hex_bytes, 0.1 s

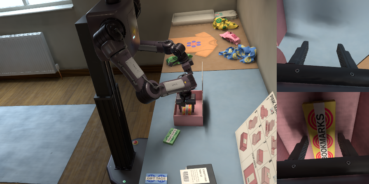R 135 1004 1222, 3 99 16, -98 0 19, 62. L 208 907 1451, 34 94 -2, 5 0 100, 60. Base. Camera 1022, -9 56 82, 99 16 0

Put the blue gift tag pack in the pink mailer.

7EB7FB79A8147F28286FC800800800800800800734800800800
